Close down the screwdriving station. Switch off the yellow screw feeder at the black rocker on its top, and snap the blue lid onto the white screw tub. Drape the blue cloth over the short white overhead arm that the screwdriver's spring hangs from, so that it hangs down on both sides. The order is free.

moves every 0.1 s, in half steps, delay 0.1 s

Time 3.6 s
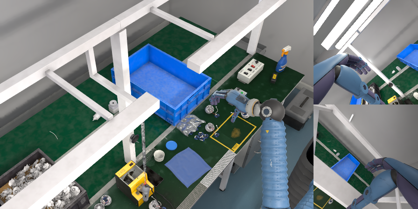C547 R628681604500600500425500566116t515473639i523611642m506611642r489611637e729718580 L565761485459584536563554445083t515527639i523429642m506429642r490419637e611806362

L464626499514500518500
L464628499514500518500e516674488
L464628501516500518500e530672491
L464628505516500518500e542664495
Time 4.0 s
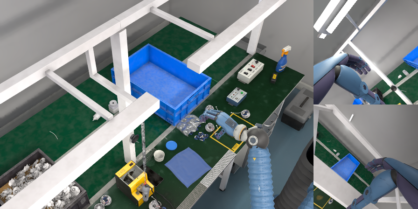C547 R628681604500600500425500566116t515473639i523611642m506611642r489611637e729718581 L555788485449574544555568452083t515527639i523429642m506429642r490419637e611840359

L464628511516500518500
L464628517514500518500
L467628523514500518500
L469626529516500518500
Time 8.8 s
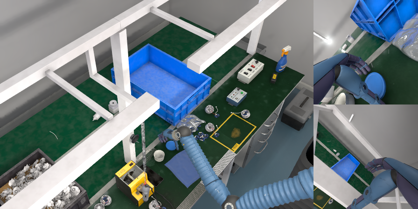C547 R628681604500600500425500566116t515473639i523611642m506611642r489611637e729718580 L520945579495600504575507434083t515527639i523430642m506429642r490419637e599913455

L502500500
L502500500
hold
L502496500
hold
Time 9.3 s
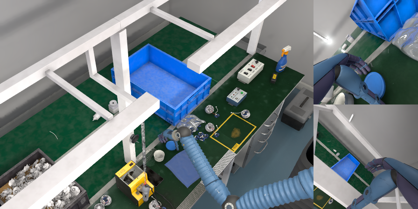C547 R628681604500600500425500566116t515473639i523611642m506611642r489611637e729718580 L520945579495600504575506434083t515527638i523430642m506429642r490419637e599914455

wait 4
Li501503501m500503501
Lm501503501
Li501503501m501503501
Li501503501m500503501
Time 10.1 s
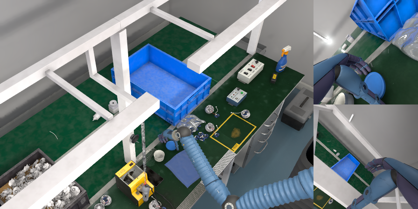C547 R628681604500600500425500566116t515473639i523611642m506611642r489611637e729718580 L520945579495600504575507434081t515527638i524432643m507432643r490419637e599913455

Lm500503501
Li501503500m500504500
Li501503500m500504499
Li501504500m500504499
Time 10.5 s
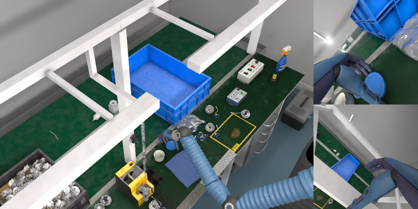C547 R628681604500600500425500566116t515473639i523611642m506611642r489611637e729718580 L520945579495600505575507434077t515528638i526434644m507437644r490419637e599914455

Lm500504500
Li501504500m500504500
Li500505499m500504499
Lm499505499
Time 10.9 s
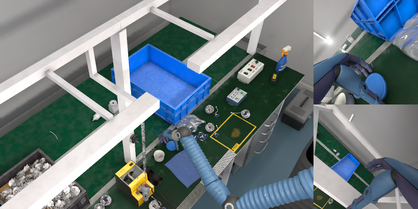C547 R628681604500600500425500566116t515473639i523611642m506611642r489611637e729718580 L520945579494600505575507434074t515528638i527437644m507441644r490419637e599914455

L504496500
L502480498i500501500
L498462494t500498501i500502500m500502499
L492442488
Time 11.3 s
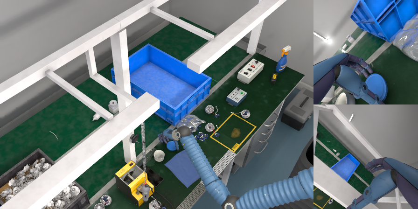C547 R628681604500600500425500566116t515473639i523611642m506611642r489611637e729718580 L520943579495600504575507434073t515529638i527439644m506443644r490419637e599913455

L486434482
L473442471
L465458461
L459474457
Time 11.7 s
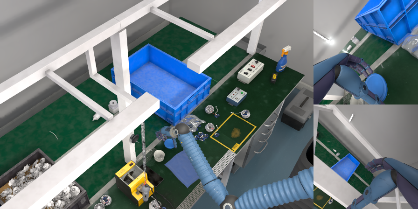C547 R628681604500600500425500566116t515473639i523611642m506611642r489611637e729718580 L514931573495600504575507434072t515529638i527441644m506442643r490419637e595908451

L459488457
L463496459
L469498463
L471500467
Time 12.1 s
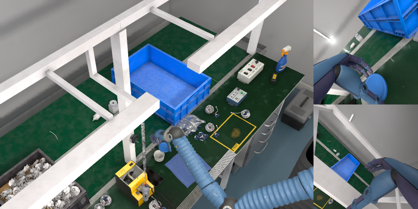C547 R628681604500600500425500566116t515473639i523611642m506611642r489611637e729718580 L506930564495600504575507434072t515529638i527441644m506442643r490419637e593905447

L475502473
L479504477
L483508480
L490508486
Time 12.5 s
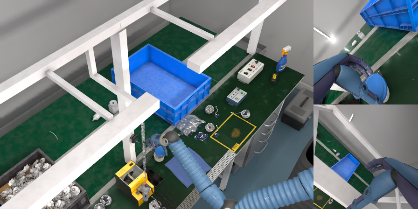C547 R628681604500600500425500566116t515473639i523611642m506611642r489611637e729718580 L501932559495600504575507434072t515529638i527441644m506442643r490419637e593905445

L496506492
L498502496
hold
hold
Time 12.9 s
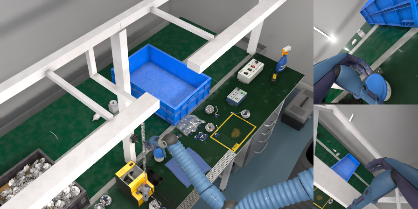C547 R628681604500600500425500566116t515473639i523611642m506611642r489611637e729718580 L500934558495600504575507434072t515529638i527441644m506442643r490419637e593905444

L504496500
hold
L500498500
L498500500
L500502500
L502502500
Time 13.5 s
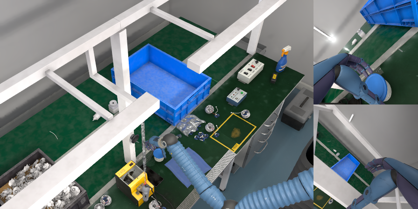C547 R628681604500600500425500566116t515473639i523611642m506611642r489611637e729718580 L499934558495600504575507434072t515529638i527441644m506442643r490419637e593905444

L504504500
L504504500
L504502500
L502500500
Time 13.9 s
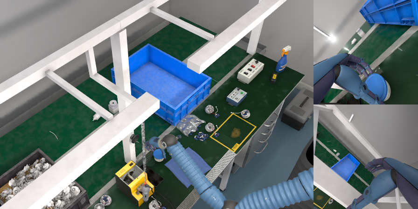C547 R628681604500600500425500566116t515473639i523611642m506611642r489611637e729718580 L499936558495600504575507434072t515529638i527441644m506442643r490419637e594905444

L502502500
hold
L504500500
L504500500
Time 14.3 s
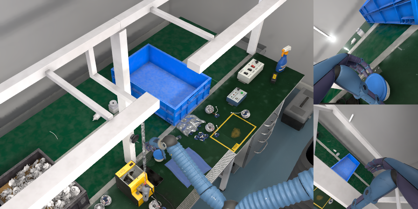C547 R628681604500600500425500566116t515473639i523611642m506611642r489611637e729718580 L499937558495600504575507434072t515529638i527441644m506442643r490419637e594906444

L502500500
L502496500
hold
hold
hold
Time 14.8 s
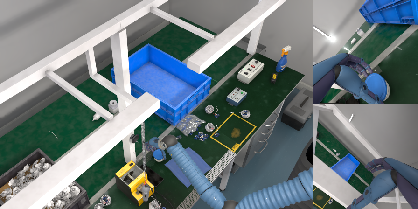C547 R628681604500600500425500566116t515473639i523611642m506611642r489611637e729718580 L499937558495600504575507434072t515529638i527441644m506442643r490419637e594906444

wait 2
Lt500501500i499497500m500497499r500493501
hold
Li500493501m500493502r501493500
Lt500499500i500493501m499494502r500493500
Li499493501m499493502r500493500
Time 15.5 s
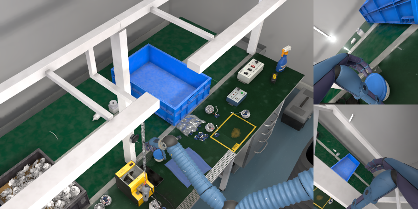C547 R628681604500600500425500566116t515473639i523611642m506611642r489611637e729718580 L499937557495600504575507434079t515530637i526435644m506436644r490411638e594906444

Li499493501m500493502r500493500
Li499493501m500493502r500493500
Li499493501m500493502r500493500
Li499493501m500493502r500493499
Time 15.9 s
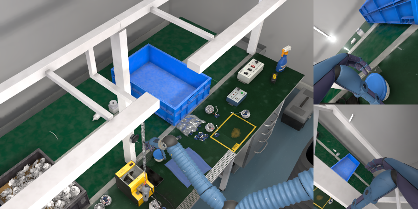C547 R628681604500600500425500566116t515473639i523611642m506611642r489611637e729718580 L499937557495600504575507434087t515530637i525427646m505429646r490403638e594906444

Li498493501m500493502r500493499
Li498493501m500494501r500494499
Li498493500m500495500r500496500
Li499493500m500495500r500497500
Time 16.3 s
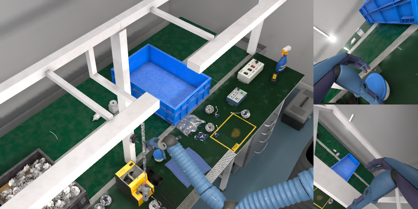C547 R628681604500600500425500566116t515473639i523611642m506611642r489611637e729718580 L499937557495600504575507434096t515529637i523418647m505420649r490393637e594906444

Li500493500m500495500r500497500
L502494500i500493500m500495500r500497500
L500494500i500494499m500495499
Li500495499m500496499
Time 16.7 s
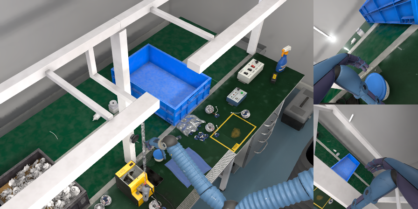C547 R628681604500600500425500566116t515473639i523611642m506611642r489611637e729718580 L499937558495600504575507434104t515528638i522407647m505412648r490389637e594906444

Li500495499m500496499
Li500495499m500496499
Li500495499m500496499
L506488498i501495499m501495499
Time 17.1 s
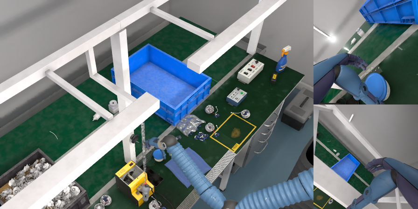C547 R628681604500600500425500566116t515473639i523611642m506611642r489611637e729718580 L499937558495600504575507434111t515529637i522400645m505407647r490388637e594906444

L512474492i501495498m501495499
L520464485498500498500i500495499m500495499
L527462477492500492500i500495499m500496499
L531468475488500484500i500495498m500496498
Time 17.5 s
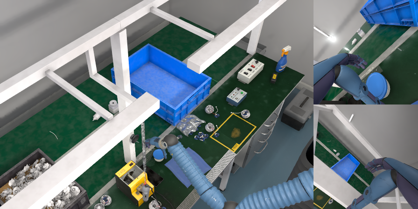C547 R628681604500600500425500566116t515473639i523611642m506611642r489611637e729718580 L502933555496600503575505434116t515529638i523394644m506400646r490388637e593904441

L531474475481500478500m500496498
L529480477479500477500m500495499
L527480479479500477500i500499500m500495499
L525484479481500478500m500495498
